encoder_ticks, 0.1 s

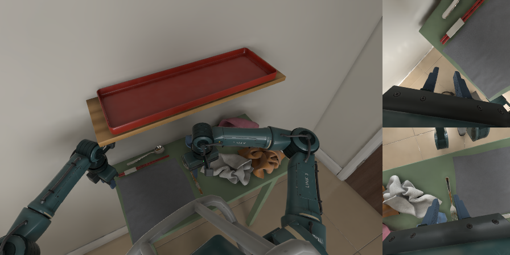R joints 100 44 -89 109 -80 96 -115, 425 -168 111, 0 0 -100, -1 100 0, 36. L joints 97 28 -94 75 95 -90 -11, 558 154 74, 3 1 -100, -84 -54 -3, 36. Torso joints 250. Base. Camera 53 44 836, 60 -29 -75, -44 -90 -1
3186,2551,1041,3286,1133,3136,736,36,3150,2365,974,2897,3126,1027,1924,36,250,0,0,2048

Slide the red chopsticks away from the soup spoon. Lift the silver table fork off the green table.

3182,2558,1039,3283,1127,3134,725,36,3142,2321,980,2848,3118,1031,1841,36,250,0,0,2048
